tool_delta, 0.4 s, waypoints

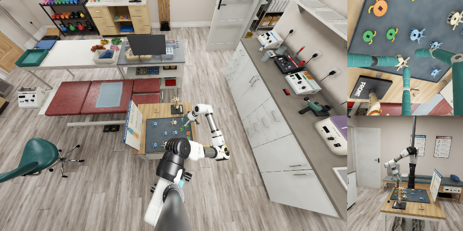R 101 1059 478, -38 93 -3, -92 -38 -6, 34, tips 0 -18 168, 22 15 199, -20 15 199. Base. Head -69 61. Camera 2031, 0 88 47, 100 0 0

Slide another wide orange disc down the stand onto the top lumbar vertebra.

R500500501500500500511i509503500m490502501 B500500500
